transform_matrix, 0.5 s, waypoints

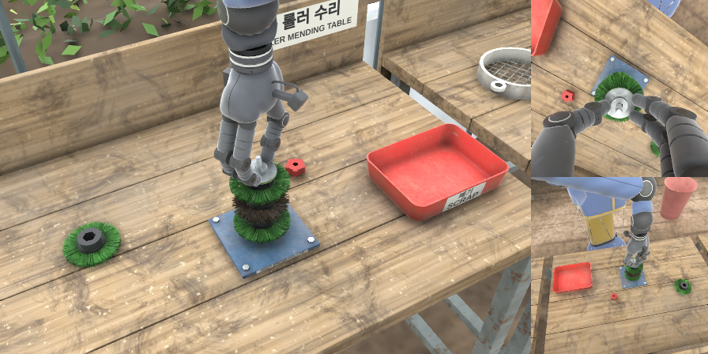R 767 -88 172, 1 0 -100, -20 98 0, 31, tips 0 -26 177, 15 28 178, -15 27 179. Base. Camera 245 347 746, 56 -49 -67, -68 -73 -4
matrix: -0.979 -0.203 0.006 0.767 -0.203 0.979 -0.002 -0.088 -0.005 -0.003 -1.000 0.172; gripper: 0.031; thumb: 0.000 -0.026 0.177; index: 0.015 0.028 0.178; middle: -0.015 0.027 0.179
base: 0.000 0.000 0.000

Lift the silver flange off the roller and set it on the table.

matrix: -0.979 -0.203 0.005 0.763 -0.203 0.979 -0.002 -0.084 -0.004 -0.002 -1.000 0.216; gripper: 0.017; thumb: 0.000 -0.016 0.174; index: 0.015 0.022 0.176; middle: -0.015 0.017 0.176
